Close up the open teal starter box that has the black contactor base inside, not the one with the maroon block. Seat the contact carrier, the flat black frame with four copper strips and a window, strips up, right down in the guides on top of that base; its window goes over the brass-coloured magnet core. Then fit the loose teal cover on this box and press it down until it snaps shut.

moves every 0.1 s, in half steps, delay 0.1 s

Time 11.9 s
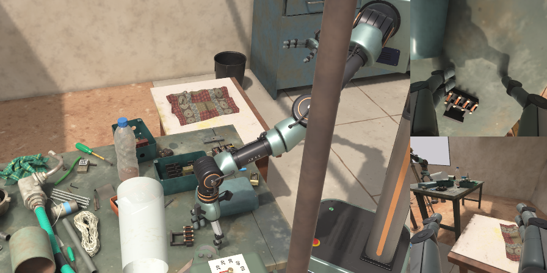C535 R603737754414507450449487585126t500425646i512574647m488574647e696698727 L500763500500600500552500415082t500550645i512451647m488451647e570676527

L503452500499504501500
L500442500499516504500
L496448501499526507500
L483452503497532509500
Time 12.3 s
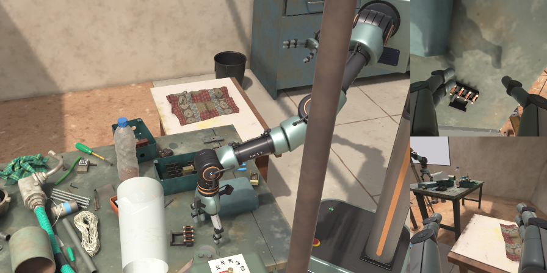C535 R603737754414507450449487585126t500425646i512574647m488574647e696698727 L500756499498600499548500412082t500550645i512451647m488451647e574672521

L472460503497532509500
L462466502499532510500
L459470499497534509500
L459472499497532509500
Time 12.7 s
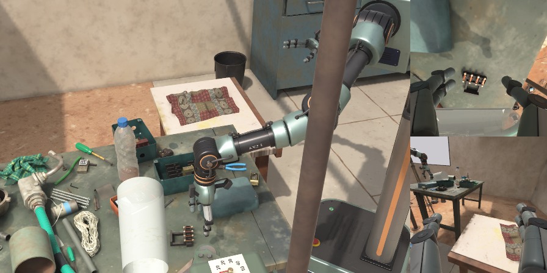C535 R603737754414507450449487585126t500425646i512574647m488574647e696698727 L494747500492600499527501404082t500550645i512451647m488451647e574668518

L466476501497528509500
L480484500497518506500
hold
hold
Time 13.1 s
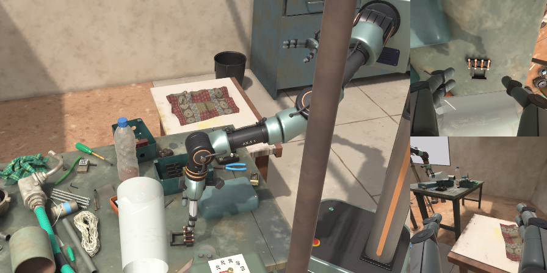C535 R602737754414507450449487585126t500425646i512574647m488574647e696698727 L487743500487599499508500400082t500550645i512451647m488451647e570668521

hold
R503504500 L501502499
R503516500e497518500 L501514499e499518501
R503534500e500536500 L501532501e500536500
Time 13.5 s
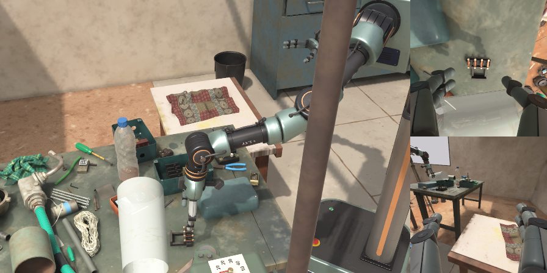C535 R603738754414507450449487585126t500425646i512574647m488574647e696698727 L487743499486599499507500400082t500550645i512451647m488451647e570669522

R500544500e500548500 L503544503e501548499
R500540500e500544500 L501540501e501544499
R503530500e500534500 L501530499e500532500
R503514500e500516500
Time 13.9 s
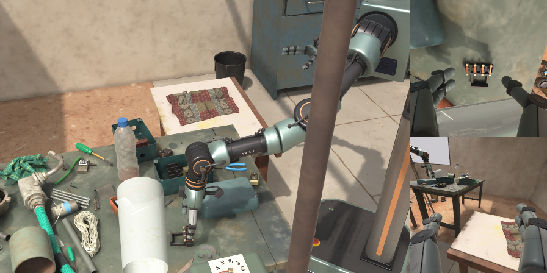C535 R602746754414507450449487585126t500425646i512574647m488574647e695706727 L487752500486599499507500400082t500550645i512451647m488451647e570677522

R503502500
hold
hold
hold
L503514500
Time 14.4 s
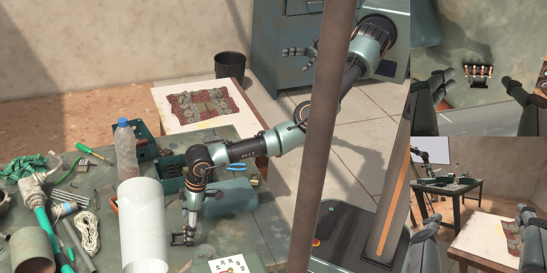C535 R603747754414507450449487585126t500425646i512574647m488574647e696708727 L487753500486599499507500400082t500550645i512451647m488451647e570679522

L503528500501500501500
L501536501
L500532500
L501528501
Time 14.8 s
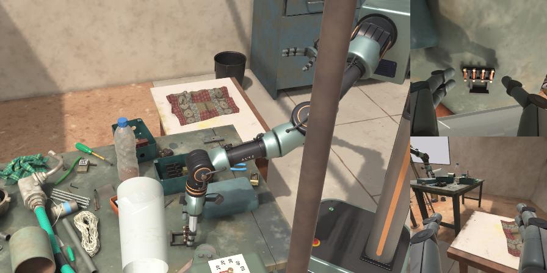C535 R603748754414507450449487585126t500425646i512574647m488574647e696708727 L487757500486599499507500400082t500550645i512451647m488451647e568681524

L503520500
L503510500
hold
hold
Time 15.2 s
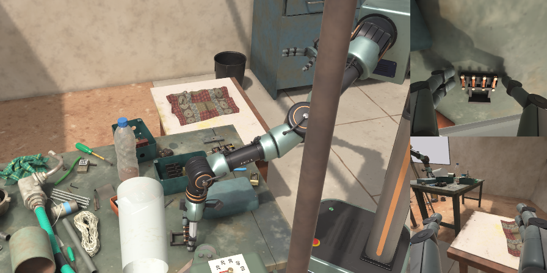C535 R603748754414507450449487585126t500425646i512574647m488574647e696708727 L487763500486599499507500400082t500550645i512451647m488451647e566683528

hold
Lt500491500i500508500m500508500
Lt500488500i500511500m500512500
Lt500489500i500511500
Lt500496500i500505500m500505500
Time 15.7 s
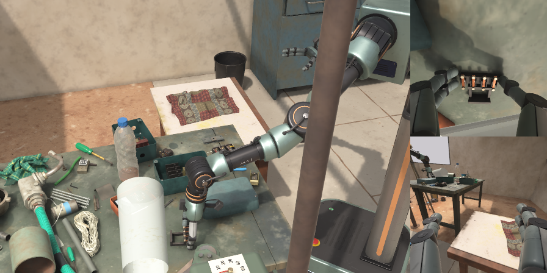C535 R603748754414507450449487585126t500425646i512574647m488574647e696708727 L487763500486599499507500400070t500543645i512456647m488456647e566683528

Lt500502500i500505500m500499500
Lt500496500i500503500m500504500
Lt500490499i500506499m500508499
Lt500484498i500508499m500511499
L504490499500498500500t500486498m500511499
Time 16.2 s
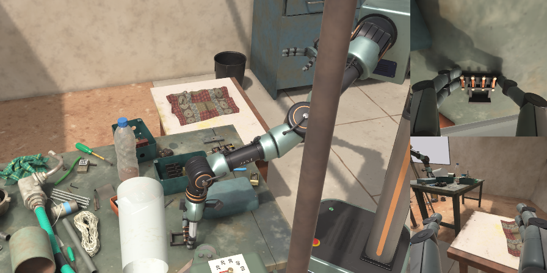C535 R603748754414507450449487585126t500425646i512574647m488574647e696708727 L487763500486599499507500400062t500540646i512463647m488459647e566683528

L507474498500494500500t500485498i500507499m500515498
L508460500500482500500m500516498
L511454503500466500500
L513452504501450501500m500517497
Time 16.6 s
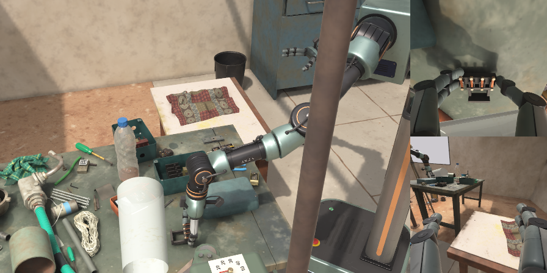C535 R603748754414507450449487585126t500425646i512574647m488574647e696708727 L487759499486599498513500401058t500538645i512467646m488459647e569681524

L511446505501438501500
L510440510500430500500
L509442517500428500500
L508444527500424500500
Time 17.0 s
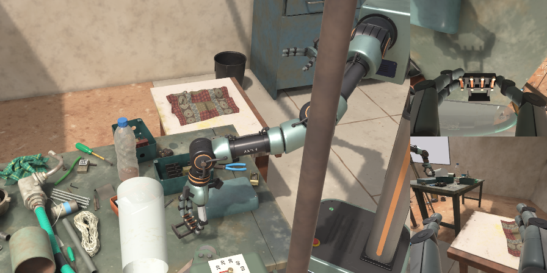C535 R603747754414507450449487585126t500425646i512574647m488574647e696708727 L489749501488599493552500414058t500538646i512467646m488459647e574675516

L502454538503426500500
L498464548501426501500
L494476555500426500500
L493486557500428500500
